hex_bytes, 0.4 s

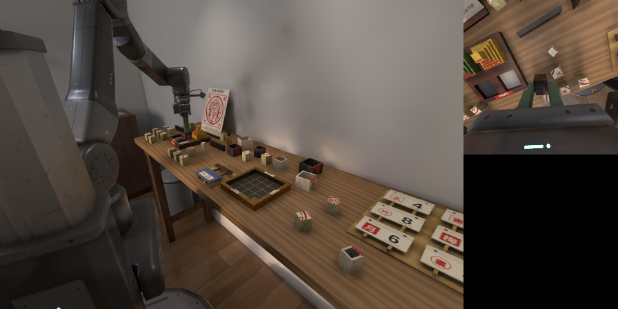R -220 282 940, 0 100 0, 29 0 -96, 27. Base. Camera 396, -2 41 91, 100 6 0

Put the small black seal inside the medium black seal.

B169FE8048047FE13CFF3800800800
